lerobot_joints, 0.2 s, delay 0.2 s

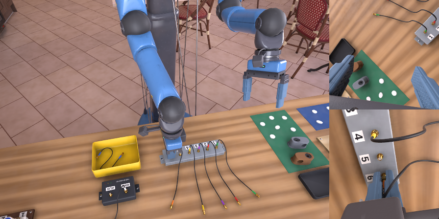R joints -3 20 55 0 -75 -79, 533 -192 37, 0 0 -100, 99 -13 0, 8. L joints -14 9 102 0 -86 125, 565 99 234, 41 -10 -90, -85 -39 -35, 94. Torso joints 845. Camera 924 -349 688, -66 23 -71, 34 94 -1
{"right_j1.pos": -3.0, "right_j2.pos": 19.9, "right_j3.pos": 54.8, "right_j4.pos": -0.1, "right_j5.pos": -74.7, "right_j6.pos": -79.3, "right_grip.pos": 8, "left_j1.pos": -13.6, "left_j2.pos": 9.2, "left_j3.pos": 101.7, "left_j4.pos": -0.2, "left_j5.pos": -85.7, "left_j6.pos": 125.3, "left_grip.pos": 100, "t1.pos": 845.0}

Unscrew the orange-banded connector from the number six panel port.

{"right_j1.pos": -3.0, "right_j2.pos": 19.9, "right_j3.pos": 54.6, "right_j4.pos": -0.1, "right_j5.pos": -74.7, "right_j6.pos": -79.5, "right_grip.pos": 24, "left_j1.pos": -13.5, "left_j2.pos": 9.2, "left_j3.pos": 101.7, "left_j4.pos": -0.2, "left_j5.pos": -85.7, "left_j6.pos": 125.3, "left_grip.pos": 100, "t1.pos": 845.0}
